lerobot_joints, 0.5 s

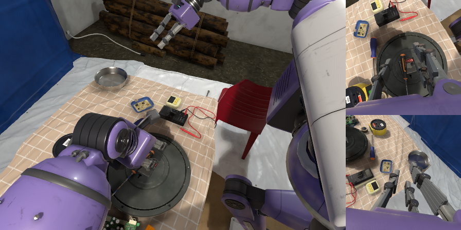R joints -47 95 85 87 -38 57 -64, 644 -485 228, 50 50 -71, 71 -71 0, 22. L joints 118 64 -66 125 94 -65 161, 526 -71 129, -10 -49 -86, -97 25 -3, 60. Torso joints 30. Camera 409 187 608, 14 -64 -76, -95 -31 9
{"right_j1.pos": -46.9, "right_j2.pos": 94.8, "right_j3.pos": 85.4, "right_j4.pos": 87.2, "right_j5.pos": -37.6, "right_j6.pos": 57.0, "right_j7.pos": -63.5, "right_grip.pos": 17, "left_j1.pos": 118.1, "left_j2.pos": 64.3, "left_j3.pos": -65.6, "left_j4.pos": 125.0, "left_j5.pos": 94.4, "left_j6.pos": -64.8, "left_j7.pos": 160.8, "left_grip.pos": 47, "t1.pos": 30.2}

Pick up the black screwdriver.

{"right_j1.pos": -46.9, "right_j2.pos": 94.7, "right_j3.pos": 85.3, "right_j4.pos": 87.1, "right_j5.pos": -37.5, "right_j6.pos": 57.0, "right_j7.pos": -63.6, "right_grip.pos": 17, "left_j1.pos": 129.5, "left_j2.pos": 51.7, "left_j3.pos": -74.9, "left_j4.pos": 119.0, "left_j5.pos": 89.8, "left_j6.pos": -82.2, "left_j7.pos": 169.8, "left_grip.pos": 47, "t1.pos": 30.3}
